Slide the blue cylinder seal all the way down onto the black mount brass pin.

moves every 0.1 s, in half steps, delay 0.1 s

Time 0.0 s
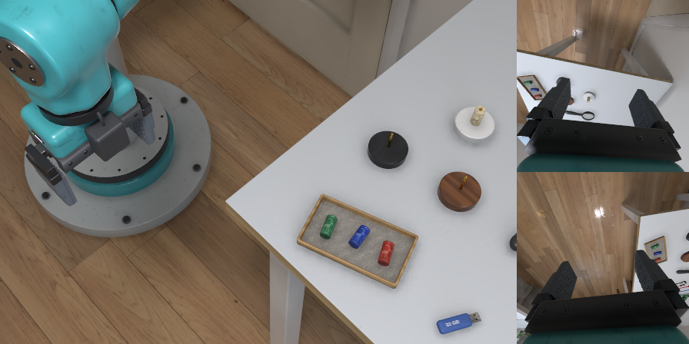C559 R459653339501600499571500571094 L545657444501600500571499570094

hold
R512506502500504500500
R532514506498510499492
R556526511496518499500
R576538512493526496490
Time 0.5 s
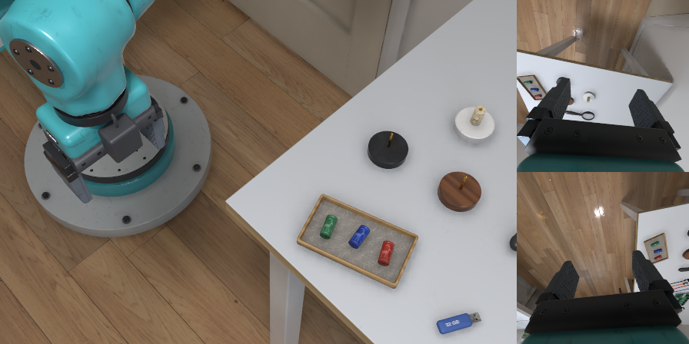C559 R465656340501600498576500565086 L545657444501600500571499570094

R588544514493530496500
R591544516493532496489
R589546515491534495500
R588548514492536494488
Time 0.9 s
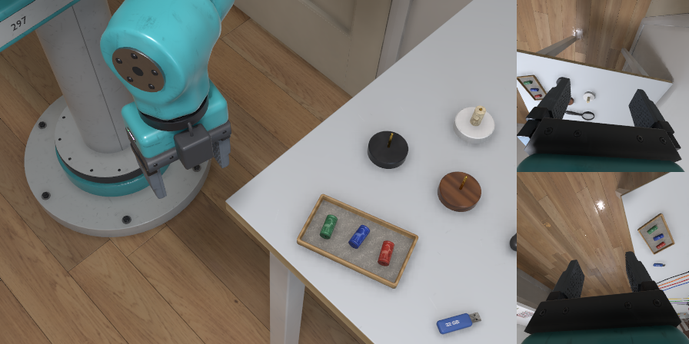C559 R485666343503600492590501544066 L545657444501600500571499570094

R583546513492534494500
R582546511491534495488
R576546512493536496500
R570544509493536496488
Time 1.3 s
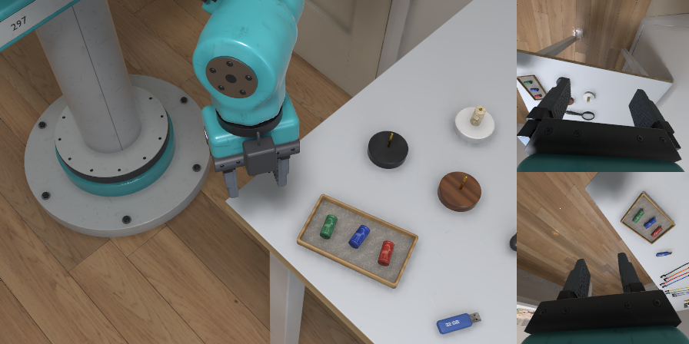C559 R503676346503599486598500519046 L545657444501600500571499570094

R566546508491534495500
R563546509491534495488
R559542508491534495500
R556542505491534495496
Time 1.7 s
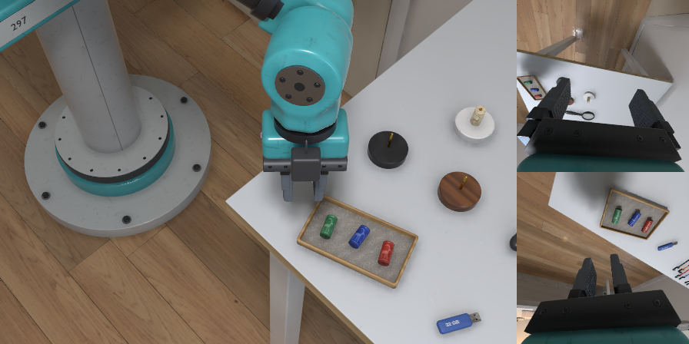C559 R515684347502598480600498496025 L545657444501600500571499570094

R551542504491536495500
R546542505491536495500
R541540503492534494500
R537540502491534495500
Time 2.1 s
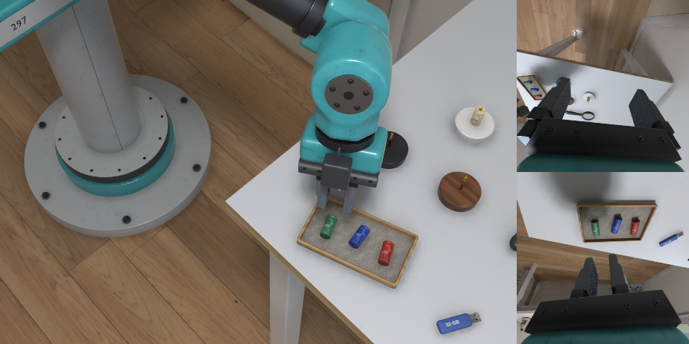C559 R527694348499596474594492467022 L545657444501600500571499570094

R533542501493534496500
R530540502493534496500
R521532500493530496500
R514522499494522498500
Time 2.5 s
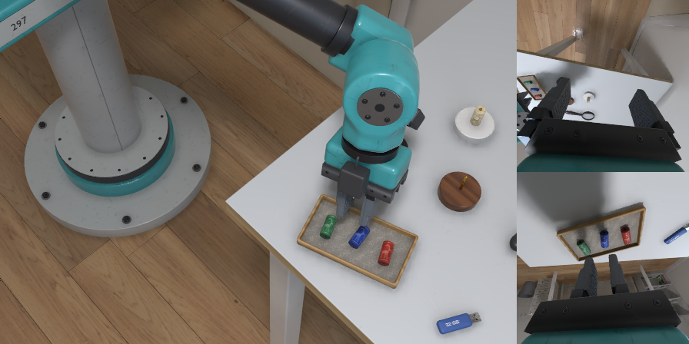C559 R533702349494595469583488445022 L545657444501600500571499570094

R507514498497512497500
R504508501498504499500
hold
R502500501500500500500
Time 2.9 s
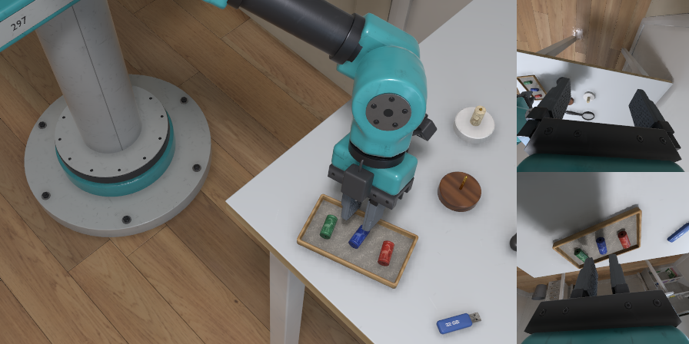C559 R534704349493595468579486441022 L545657444501600500571499570094

hold
hold
R501518496
R501534493
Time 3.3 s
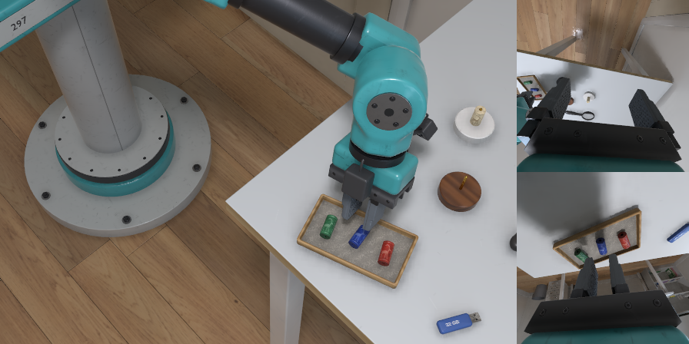C559 R534704349493595468579486441022 L545657444501600500571499570094

R502542494
R504538495
R503534497
R501524498
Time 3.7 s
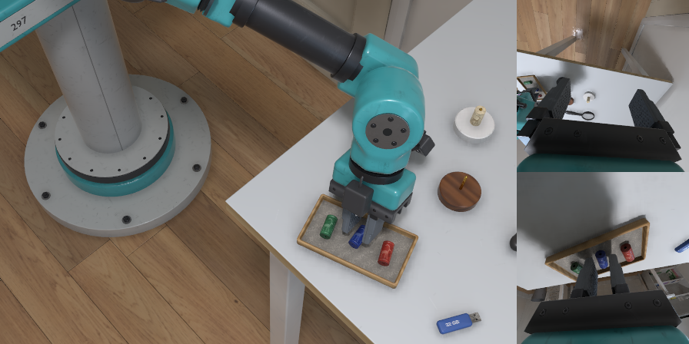C559 R535714347493595469579486441022 L545657444501600500571499570094

R501512498
hold
hold
R500500500500500500478
hold
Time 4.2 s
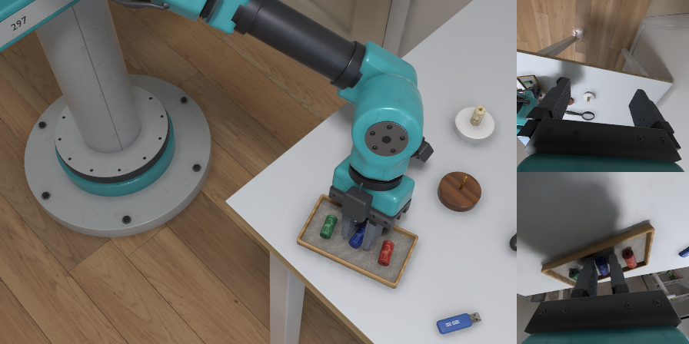C559 R535715347493595469579486441022 L545657444501600500571499570094

hold
hold
hold
hold
R500480500
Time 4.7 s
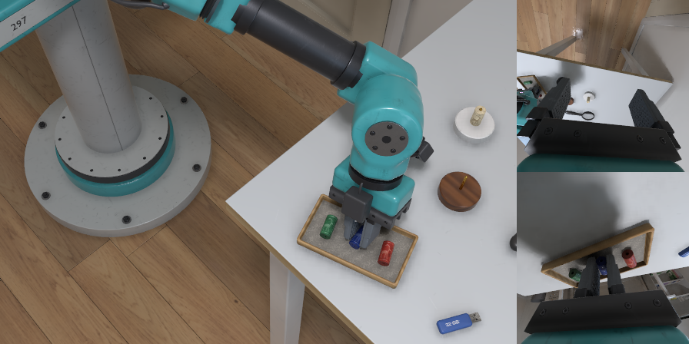C559 R535715347493595469579486441015 L545657444501600500571499570094

R500460500501500498500
R502448501507504488500
R500450503515508479500
R499450502520512473500
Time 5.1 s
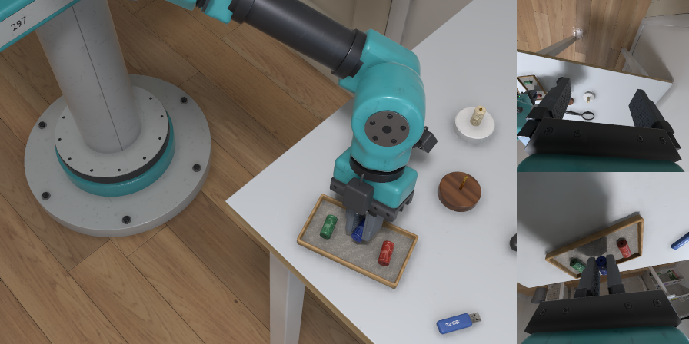C559 R535707347498596472577484438015 L545657444501600500571499570094

R502454501522512471500
R503456503523512470500
R505462507523512470500
R504464508521512468500
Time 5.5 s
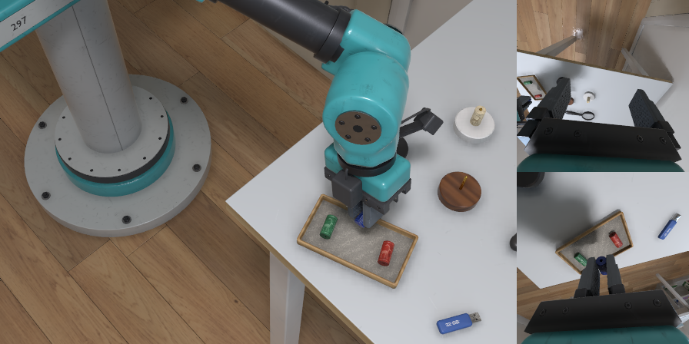C559 R536697348518598487567478429015 L545657444501600500571499570094

R505470509521512468500
R507474511523512470500
R508478512523512470500
R510480516520510470500
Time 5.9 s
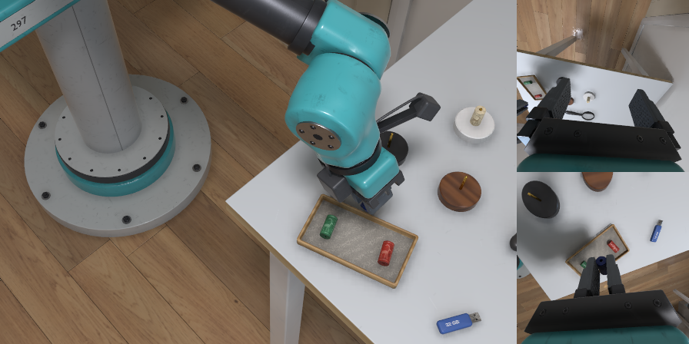C559 R537691350540592500554476420015 L545657444501600500571499570094

R509484518520512470500
R511490517523512470500
R511496517523510470500
R512500520521510468500
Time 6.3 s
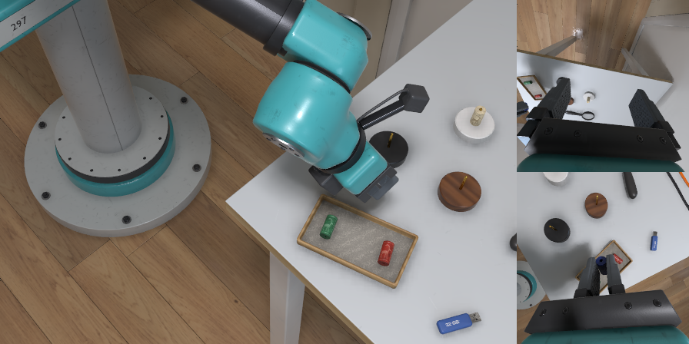C559 R539688354560580509542478412015 L545657444501600500571499570094

R513502522521512468500
R513508522523512470500
R512512523523510470500
R513518524523510470500
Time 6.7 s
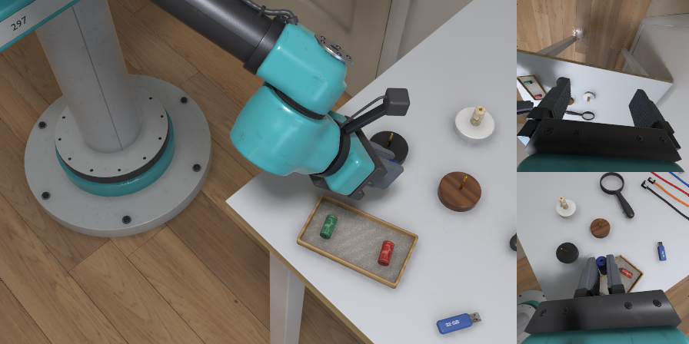C559 R542689358577562514529484406015 L545657444501600500571499570094

R513524522521512468500
R513526522521510468500
R510528519520510470500
R507526514516508477500
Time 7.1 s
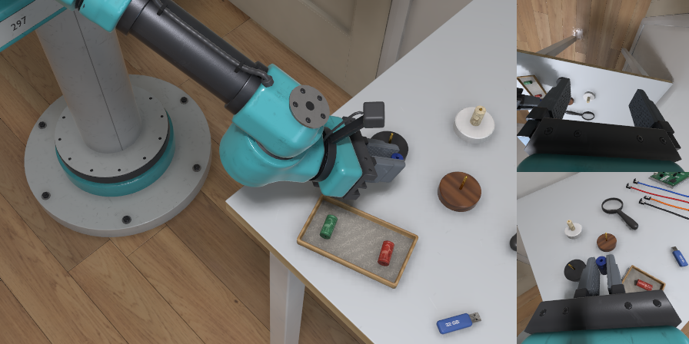C559 R545694363590541514518494402015 L545657444501600500571499570094

R505520507511506483500
R502510504506502490500
hold
R500502500501500498500
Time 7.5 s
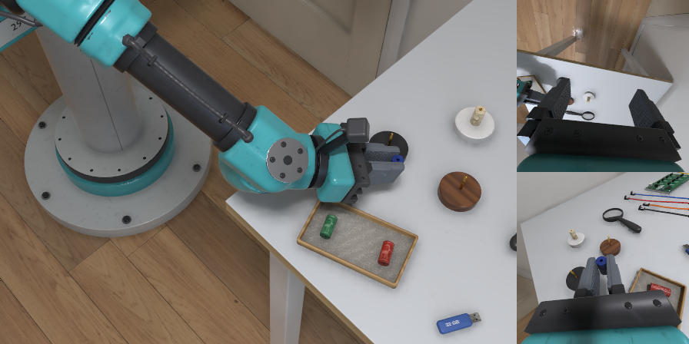C559 R546697364595530513514500401015 L545657444501600500571499570094

hold
hold
hold
R501500514
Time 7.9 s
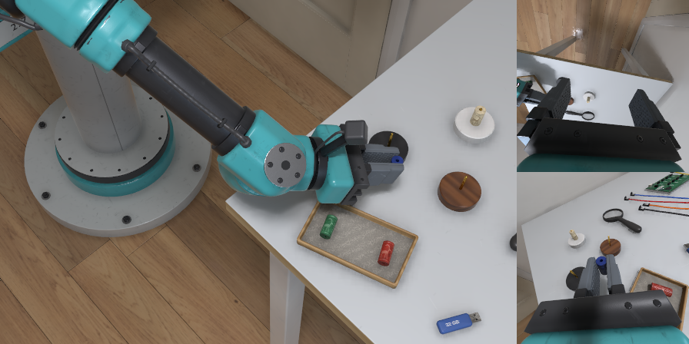C559 R546698364595529513514500401015 L545657444501600500571499570094

R503500531
R505500544
R506500549
R505500554498500499500
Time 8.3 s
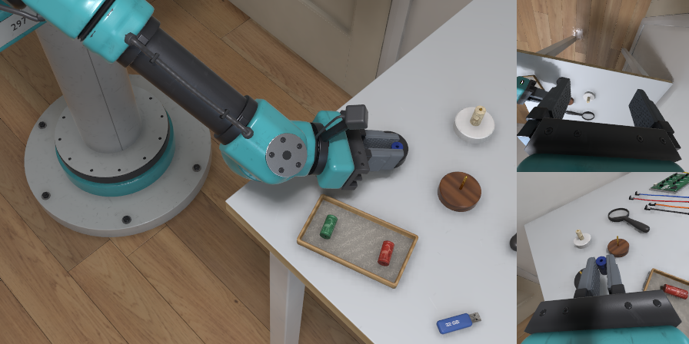C559 R547698373595529513514500401015 L545657444501600500571499570094

R505502554
R504506542
R503510531
R501510517
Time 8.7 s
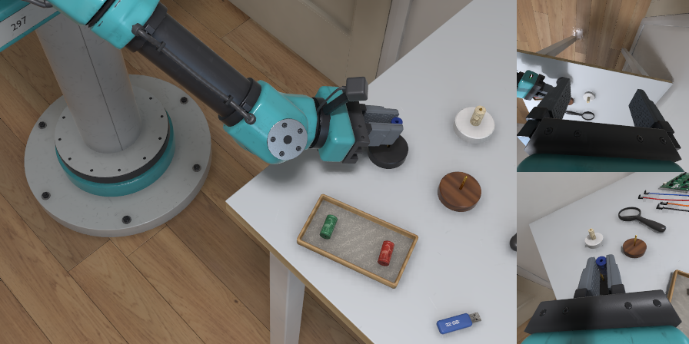C559 R548699382595529513513499401015 L545657444501600500571499570094

R502508507
R500506500
hold
hold
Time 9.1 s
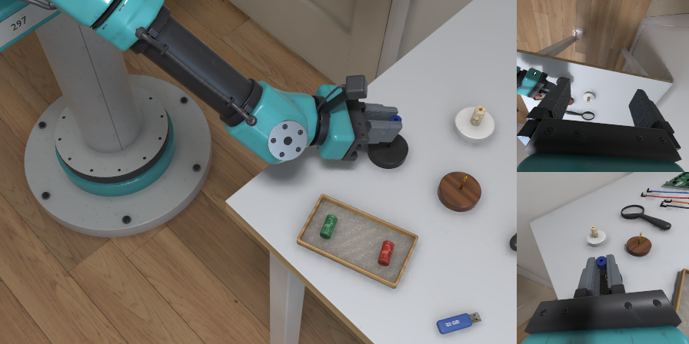C559 R548700383595529513514499401015 L545657444501600500571499570094

hold
R500502500
R502504501
R500504503
R499504502
R500506500
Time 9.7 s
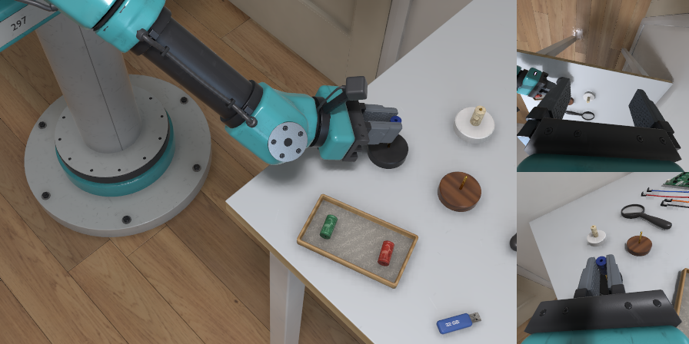C559 R548701383595529513514499401015 L545657444501600500571499570094

R500506500
R500506500
R500510500
R500512500
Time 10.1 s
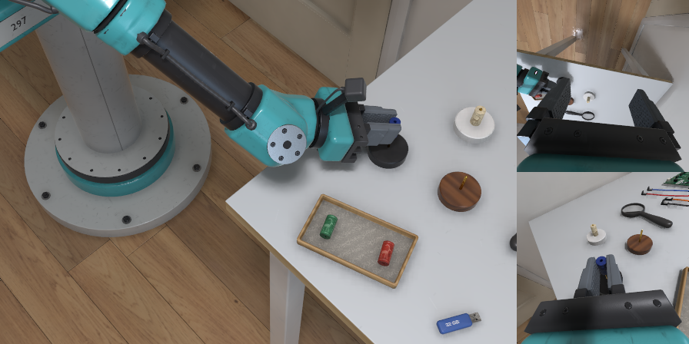C559 R548702383595529513514499401015 L545657444501600500571499570094

R500510500
R500510500
R500510500
R498510499
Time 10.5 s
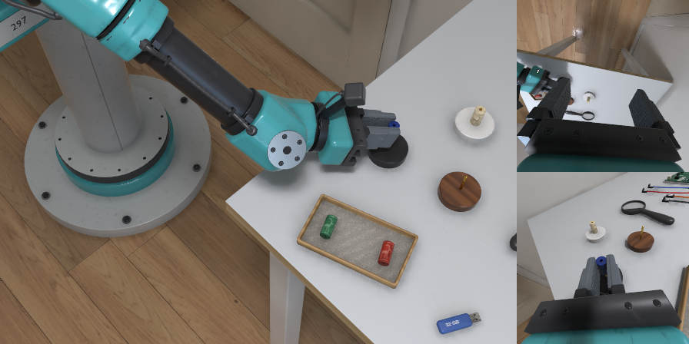C559 R548705383595529513514499401015 L545657444501600500571499570094

R498512499
R500512500
R500512500
R500510500
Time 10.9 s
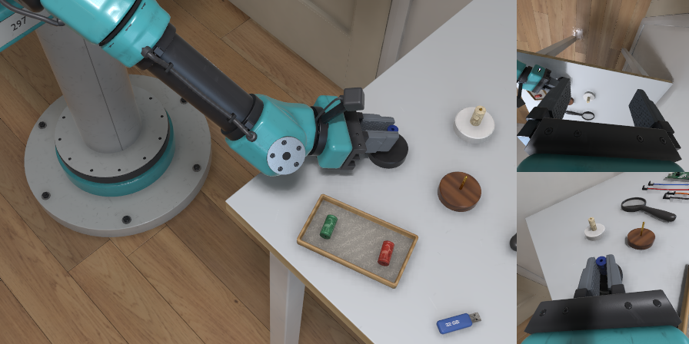C559 R548707383595529513514499401015 L545657444501600500571499570094

R500510500
R500510500
R500512500
R500508500
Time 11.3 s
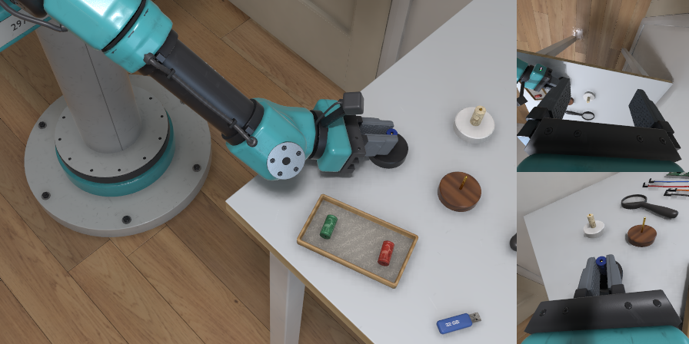C559 R548709383595529513514499401015 L545657444501600500571499570094

hold
hold
R500502500499500502519
hold
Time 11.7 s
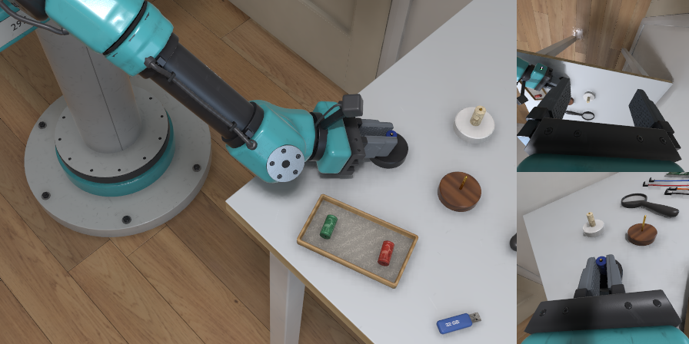C559 R548710383595529513514499401016 L545657444501600500571499570094

hold
hold
hold
hold
R496494499
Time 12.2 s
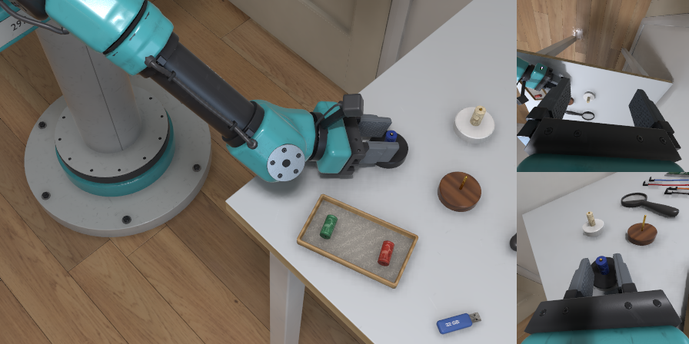C559 R548710383595529513514499401034 L545657444501600500571499570094

R484484497
R473464495
R467446496
R464430496
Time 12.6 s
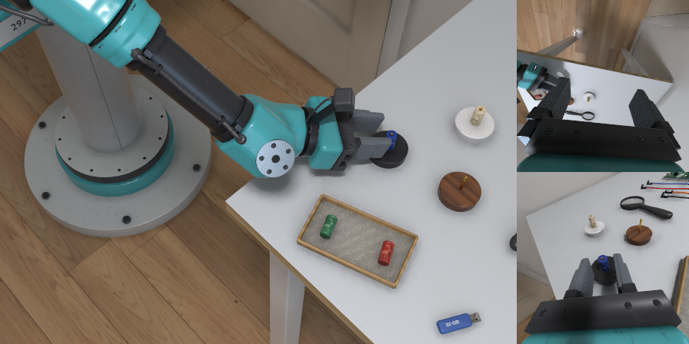C559 R543703383595529513514499401034 L545657444501600500571499570094

R464420493
R470424496
R478440498
R488462498
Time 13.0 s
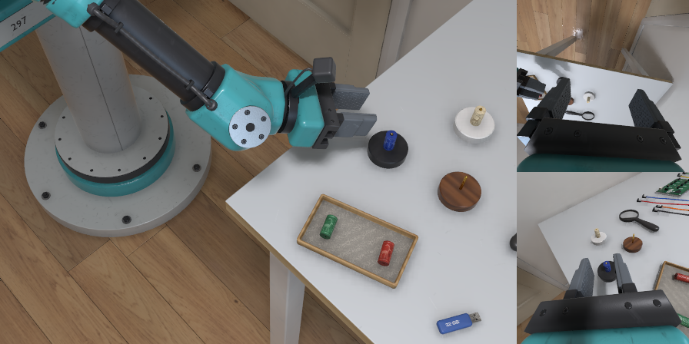C559 R536687382595529513514499401034 L545657444501600500571499570094

R496484499
hold
hold
hold
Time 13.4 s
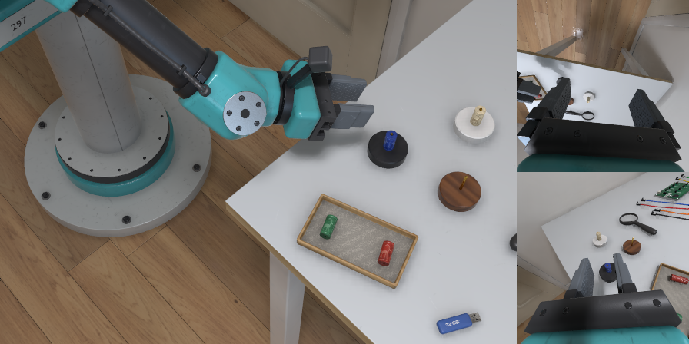C559 R536685382595529513514499401034 L545657444501600500571499570094

hold
hold
hold
hold
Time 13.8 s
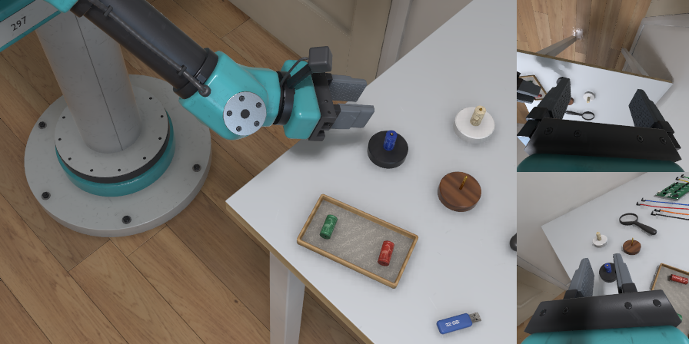C559 R536685382595529513514499401034 L545657444501600500571499570094

hold
hold
hold
hold
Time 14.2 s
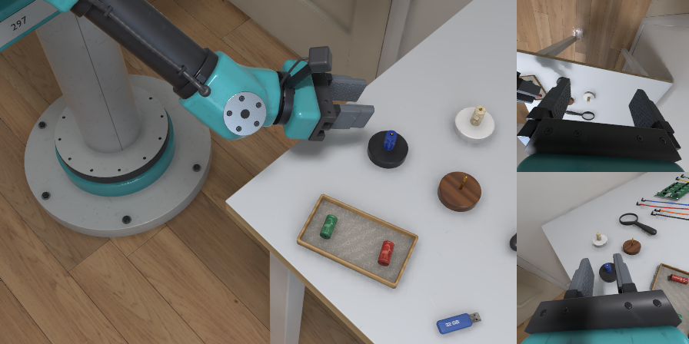C559 R536685382595529513514499401034 L545657444501600500571499570094

done
